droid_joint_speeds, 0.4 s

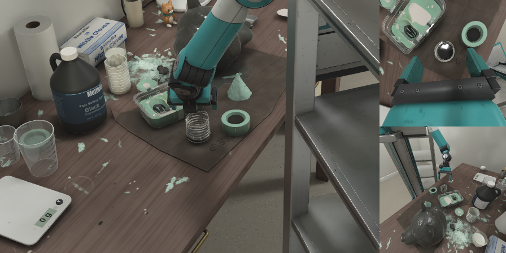R joints -77 87 69 40 23 -100, 496 345 141, 55 -20 -81, -34 -94 0, 93. Torso joints 920. Camera -781 603 1098, 77 -14 -62, -24 -97 -8

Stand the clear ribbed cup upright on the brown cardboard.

[-0.02, -0.15, 0.14, 0.00, 0.01, 0.01, 0.01, 0.000]
